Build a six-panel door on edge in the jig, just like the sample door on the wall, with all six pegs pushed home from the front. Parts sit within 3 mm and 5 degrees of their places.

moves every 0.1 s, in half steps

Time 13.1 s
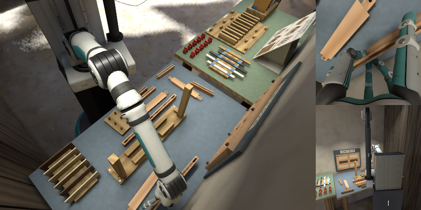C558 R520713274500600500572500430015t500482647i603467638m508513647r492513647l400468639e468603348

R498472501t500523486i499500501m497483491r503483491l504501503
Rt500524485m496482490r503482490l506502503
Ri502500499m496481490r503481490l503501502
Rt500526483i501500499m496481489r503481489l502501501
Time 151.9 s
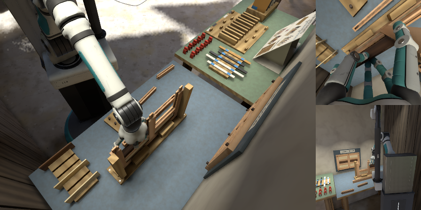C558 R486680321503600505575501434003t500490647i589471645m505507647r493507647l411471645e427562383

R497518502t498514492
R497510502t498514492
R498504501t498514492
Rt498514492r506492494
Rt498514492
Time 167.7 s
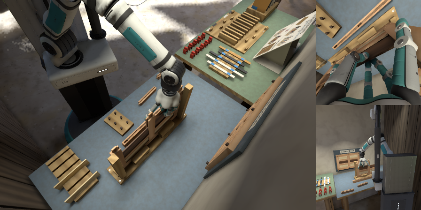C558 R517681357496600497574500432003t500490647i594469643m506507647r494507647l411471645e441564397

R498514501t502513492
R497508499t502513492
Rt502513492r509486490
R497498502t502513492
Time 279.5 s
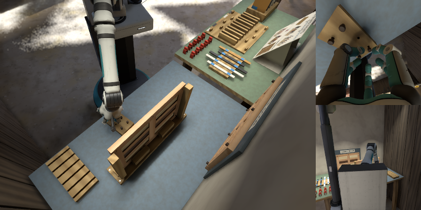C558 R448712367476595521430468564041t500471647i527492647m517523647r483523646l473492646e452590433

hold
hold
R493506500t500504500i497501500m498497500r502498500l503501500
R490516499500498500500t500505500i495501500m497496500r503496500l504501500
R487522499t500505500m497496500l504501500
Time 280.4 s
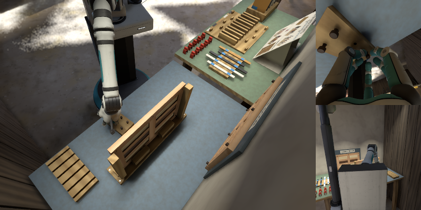C558 R445719366476595521429468563025t500481647i519494647m512517647r488517647l479493646e451594431

R499508503t500505500i495502500m497495500r503496500l504502500
R499504503t500505500i495502500m496495500r503496500l504502500
Rt500505500i494502500m496495500r503496500l505502500
Rt500505500i494502500m496495500r503495500l505501500
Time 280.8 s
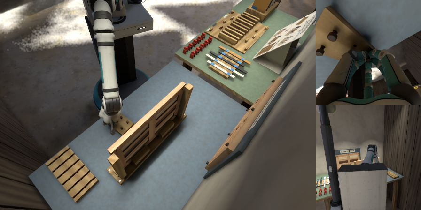C558 R445720366476595521429468563013t500487647i514496647m508511647r491513647l484495647e451595430

Rt500505500i494502499m496495499r503495500l505501500
Rt500500499i493502499m499498499r500499499l505501500
Ri492502501l501500500
R499496503496500493500t500505498i494502498m496494497r504494497l504501498
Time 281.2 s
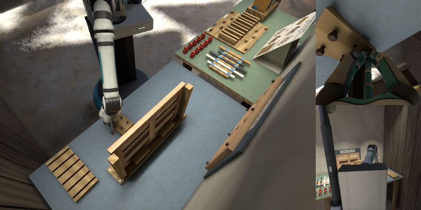C558 R445720366476595521429468563010t500487647i511497648m507510648r491512648l487496648e451595430

R498492504491500489500t500510496i489504492m492489493r508489494l510503494
R497484502489500488500t500513494i485505487m490485490r511486491l515505491
R497478502492500491500t500510495i488505490m492488492r509488492l512504492
R498470501494500494500i489505492l512504493
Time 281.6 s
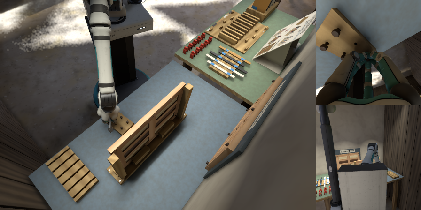C558 R445717366483597515427477565007t500489647i509496647m506509648r492510647l488496647e449589433

R498464501
R498464501t500510494i489505493r509488492
R499468503t500511494m491488491l512504493
R501480502m491487491
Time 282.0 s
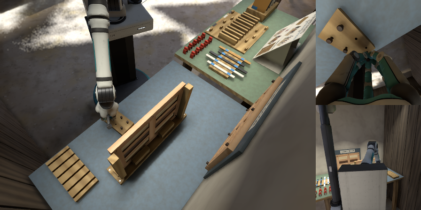C558 R445711366484598514427479565007t500489647i510497647m506509648r492510647l488496647e448585436

Rr509487491
Rt500512493l513505492
Rm491486490
Rr510486490
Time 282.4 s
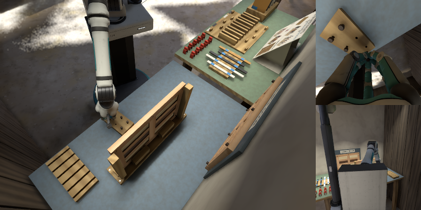C558 R445710366484598514427479565007t500489647i510497647m506509648r492510647l488496647e448585437

hold
Rt500513493m490485490l514505492
Rt500513492m490485489l514505491
R499498503502500499500t500514492i488505493r511485489
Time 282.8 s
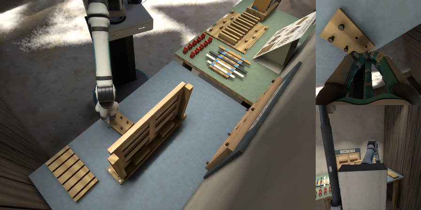C558 R445710366484598514427479565007t500489647i510497647m506509648r493510647l488496647e448585437

R506494508504500495500i487505492m489484487r511484488l515505490
R513488515506498487500t500514491
R528482524508494476500t500515491m488483487r511484488
R546480532510492464500l515506491
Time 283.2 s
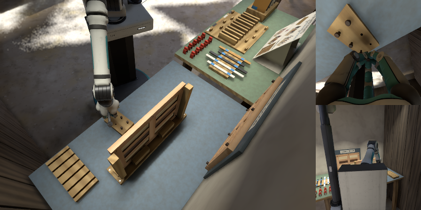C558 R449708369493598517424483563006t500489647i510497647m506509647r493510647l489496646e447583438

R565486536509490453500
R579492536507490445500
R587498533502492441500
R590502526496496440500
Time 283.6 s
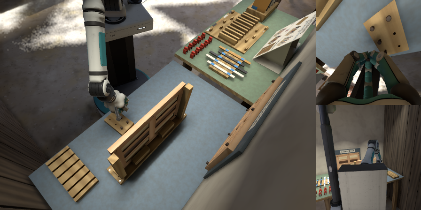C558 R466706376527594522418510557006t500489647i510497647m506509647r493510647l489496647e445581439

R589500515487500441500
R583496502481504443500
R573490487473510446500
R561488476468514449500
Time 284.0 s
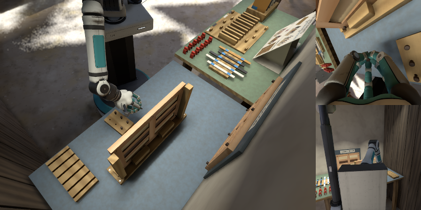C558 R485705376562578510431549554006t500489647i510497647m506509647r493510647l489496647e444581439

R543488464463520455500t501516490r512483487
R529492454458526463500
R515502444456532474500
R502516438456536484500
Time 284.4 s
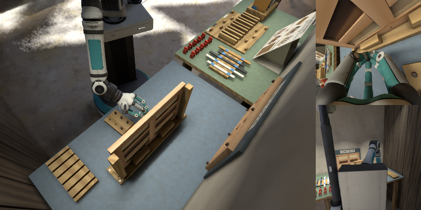C558 R493703365579557477456578544006t500489647i510497647m506509647r493510647l489496647e442583437

R492536441459536493500
R487548444465536502500
R487552458476530507500
R490546471484520508500
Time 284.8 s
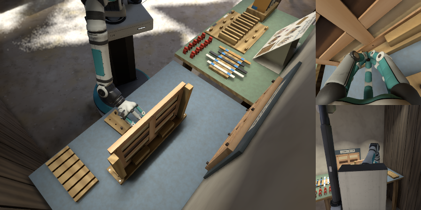C558 R490712352570547447466588533006t500489647i510497647m506509647r493510647l489496647e444591432

R496530483492512506500
R503516493
R503506498
hold
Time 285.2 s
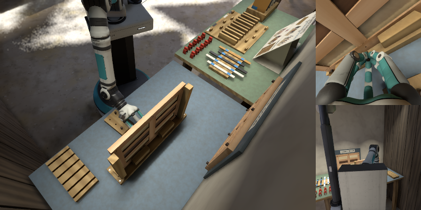C558 R490716350566547442465588532006t500489647i510497647m506509647r493510647l489496647e446595430

hold
hold
hold
R507496493498500501500
R514492486
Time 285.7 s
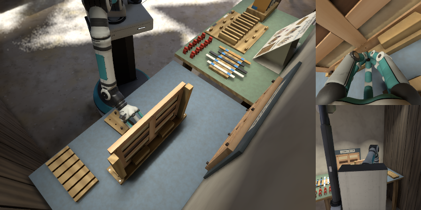C558 R491716349566547441465588531006t500489647i510497647m506509647r493510647l489496647e446595430

R513494487
R509498492
R507498496
R505498497
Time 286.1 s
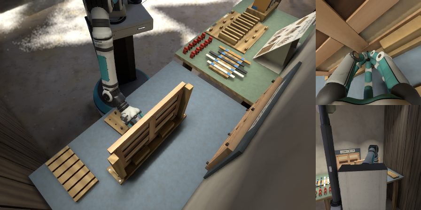C558 R493716346566547441465588531006t500489647i510497647m506509647r493510647l489496647e448595429

R502500499
R502502499t501516490i487504493m488482487r511482487l514506491
R503502501
R503504501
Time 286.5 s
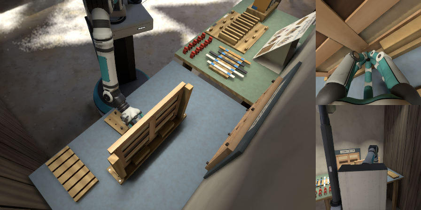C558 R493716346566547441465588531006t500489647i510496648m507508648r493510647l489496647e448596429

R502504499
R503504498
hold
R503502501500500500500
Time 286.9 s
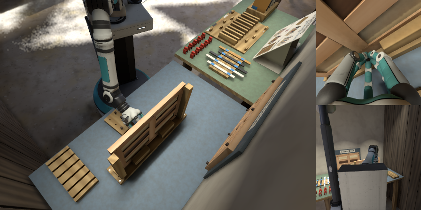C558 R494717346566547441465589531006t500489647i510496648m507509648r493510647l489496647e448597429

hold
hold
R502500499500500500500t501516490m487482485r512482485l514505491
hold
hold
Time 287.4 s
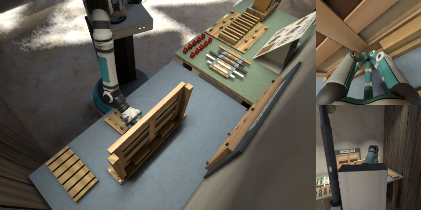C558 R494717345566546441465589531006t500489647i510496648m507509648r493510647l489496646e448597429

R502504499
R503506498
R505506497
R507506496
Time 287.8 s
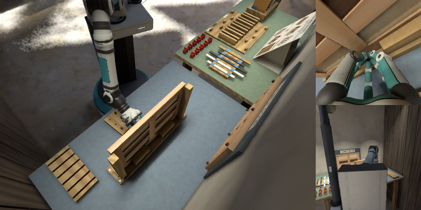C558 R494717345566546441465589530007t500489647i510496648m507509648r493510647l489496646e448598428

R508504494
R508502494
Rt501517490i486506491m487481485r513481485
hold
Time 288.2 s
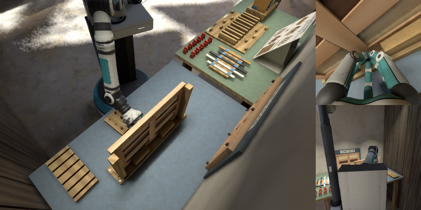C558 R495718344566546441465589531007t500489647i510496648m507509648r493510647l489496646e449599428

R502502499t501516490i487505492m486481484l514504492
hold
hold
Rt501509495i494503496m493490493r507490493l507502496
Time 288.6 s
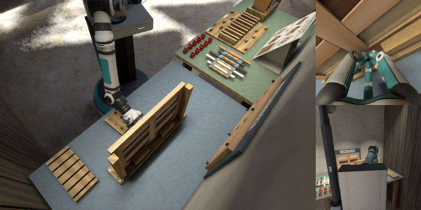C558 R495718344566546441466589530007t500489647i510496648m507509648r492510647l489496646e449599428

Rt500501500i499500500m500499500r501500500l500501500
Rt500499500i500499500m500501500r500501500l499500500
Rr500501500
Rt500500499i500500499m500500499r499501499l499500499
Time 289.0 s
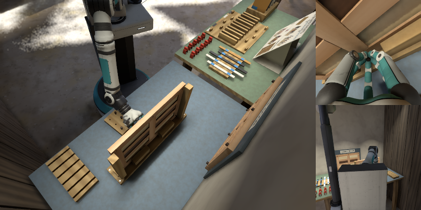C558 R495718344566546441465589531009t500488648i511495648m508510648r492510647l487496647e449599428

Rt500499499i501500499m500501499r499502499
Rt500496499i503499499m502503499r497505500l496499499
Rt500496500m503504500r496506501l496499500
Rt500496500m503505500r496507501
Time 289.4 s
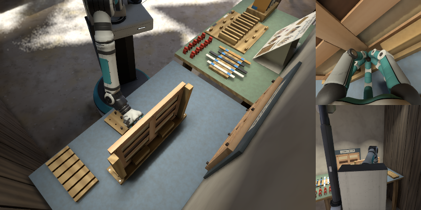C558 R495718344566547441465588531011t500486646i513495647m508510647r492510646l485495646e449598428

Rt500496501r496507502l500500501
R499502503t500496501m502505501r496508502l502501500
Rr496509503
Rt500496502m502505502r496509503
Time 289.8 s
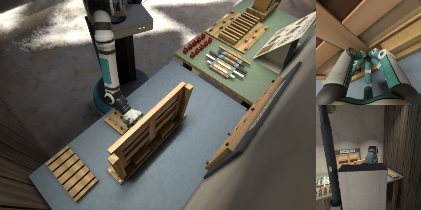C558 R496717344566547441465588531015t500485645i515495647m510512646r490512645l485495646e449598428

Rm502505502r496509503
R496504505m501506502r496510503
R492506510t500495503r496510504
R487506513m501506503r496511504
R486506514t500498501
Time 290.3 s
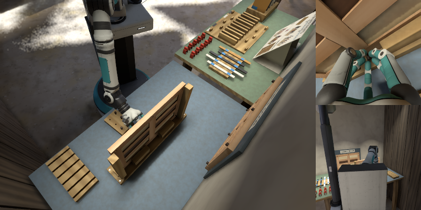C558 R494717345566547441465589531022t500480648i515495647m511514648r488515646l485495646e449598428

R488500511492500491500t500502499r497509503
R491494511479500476500t500503499r498508503
R494490506477500472500t500503499m500502501r499507503
R500490500m499498499r499504502
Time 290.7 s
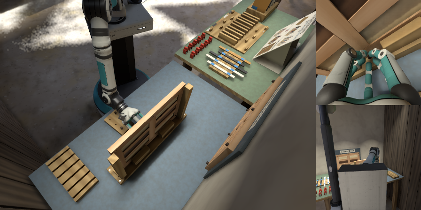C558 R493716346571530437477595520025t500483647i515494647m511518649r487521649l485495646e446603426

R508492494m499496498
R513496491r501500501
R511498491r502496499
R509498489r502496499
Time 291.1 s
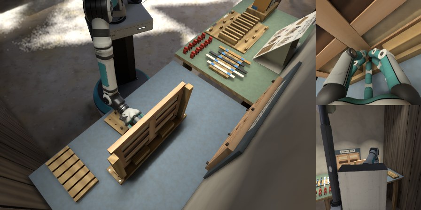C558 R495715344571530437478596520021t500483647i515494647m511514648r488518649l485495646e447603426

R511500491r502496498
R507500496r501497499
R503498498r501498499
R503498498
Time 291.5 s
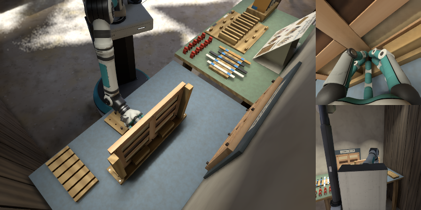C558 R496715343571529436478596519017t500485646i515495647m510514647r489515647l485495646e448604425

Rr501498499
Rt500497502r501499500
hold
hold
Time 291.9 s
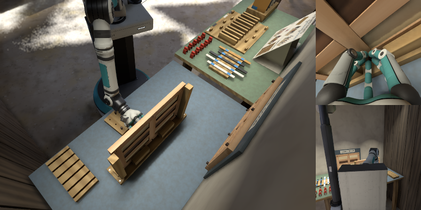C558 R496715343571529436478596519016t500486646i514495647m510514647r490514647l485495646e448604425

Rt500496502
hold
R499498503t500492503i505499500m502502500r498502500l497499501
R494496506t500487503i508498500m503505500r496505500l493498501
R488490515500498500500t500483502i510497500m505507500r494508500l490497501
R481482525501494497500t500482500i509497500m505508499r494508500l490497500
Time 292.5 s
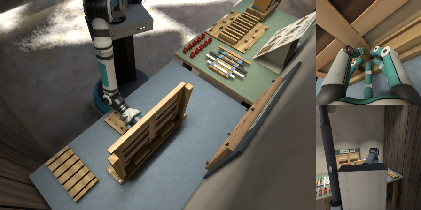C558 R495714345572529437478596519034t500472648i522493647m514519647r486519647l478493647e447603426

R480472538505486497500t500492499
R488462547513476494500t500501499r498503500
R493454555521466496500t500505499m501501500
R495454564529456500500t500505499
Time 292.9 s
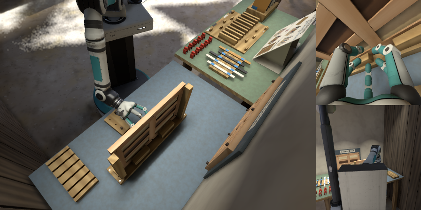C558 R493707356583533455477594525041t500470647i527491647m516523646r483523647l473492647e442596429

R492462570534452508500
R489478577538454518500t500501500
R489494580538456528500
R494506581537458533500
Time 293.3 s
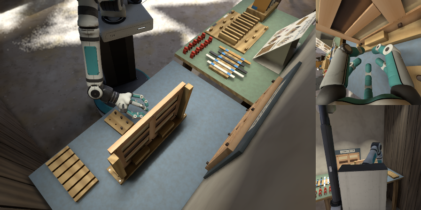C558 R491704373585552494454580538040t500472647i527491647m517523646r483523647l473492647e439588434

R494514577533460538500
R489520570528464546500
R480520559525468551500
R469516550520472554500
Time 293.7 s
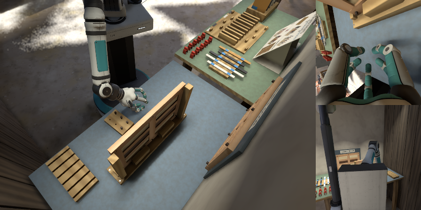C558 R487709388562574525423552537040t500472647i527491647m517523646r483523647l473492647e444584437

R457510533512474557500
R449506517506478559500
R443500502500482560500
R439494485491484562500
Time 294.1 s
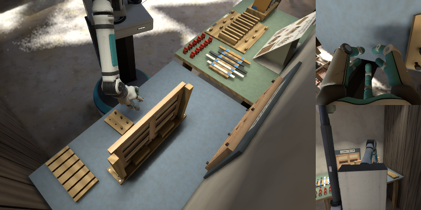C558 R475710391522591534404514526040t500472647i527491647m517523646r483523647l473492647e450581440

R437492470484486562500
R433494461477490559500
R433500458472490555500
R439508456471490546500
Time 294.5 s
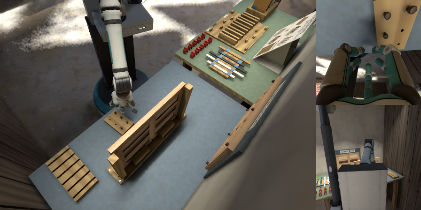C558 R462710384486597522404482520040t500472647i527491647m517523646r483523647l473492647e455579442

R454510464473492532500
R471508474480494521500
R483502485487496513500
hold
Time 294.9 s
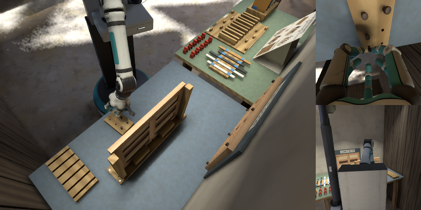C558 R454712377468595507407468520040t500472647i527491647m517523646r483523647l473492647e457579442

hold
hold
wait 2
R496508498t500503500i496502500m498498500r502497500l503501500
R494516494t500505500i495502500m497496500r503496500l505501500
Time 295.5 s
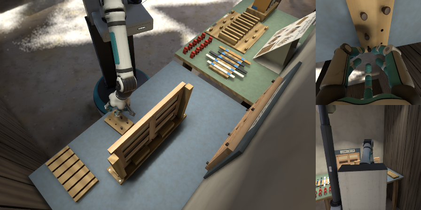C558 R454712377468595506407467519040t500472647i526491647m516522646r484522647l473492647e457580442

R493522493t500505500i494502500r503496500
R493522493t500505500i494502500m497496500r503495500l505501500
R493522497t500505500i494502500m497496500r503495500l505502500
R496518501t500505500i494502500m497496500r503495500l505502500
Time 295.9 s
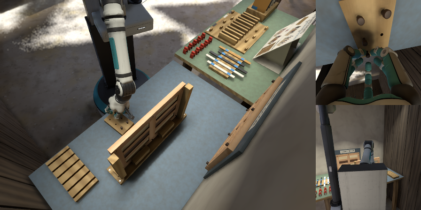C558 R453717375468594507408467519029t500478647i520494647m513518647r487518647l478493647e457583439

R498514501t500505500i494502500m497496500r504495500l505502500
R498510501t500505500i494502500m497496500r504495500l505502500
Rt500505500i494502499m497496500r504495499l505502500
R498500501t500505500i493502499m497496500r504495499l506502500
